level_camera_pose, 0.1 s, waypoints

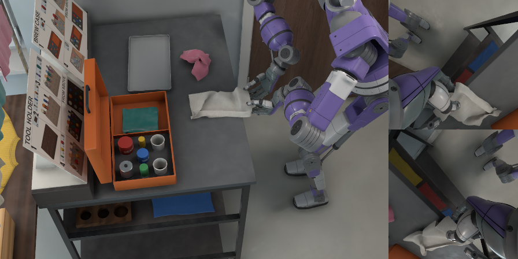R 189 1698 1413, -89 17 -41, 19 98 1, 19, tips 15 30 125, 21 65 125, 4 63 126, -12 65 121. L 197 1698 1333, -97 17 19, -18 -98 -4, 17, tips 15 -31 124, 21 -63 126, 4 -63 126, -13 -64 122. Base. Camera 2507, -1 81 58, 100 2 0
R547924603411517459519598501019t500500500i500500500m500500500r500500500 L549924583403517519482402496017t500500500i500500500m500500500r500500500 B500500500

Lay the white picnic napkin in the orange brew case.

R547926603411517459519598501004t500508500i500492500m500491500r500494500 L549926583403516518483402496003t500494500i500510500m500509500r500509500
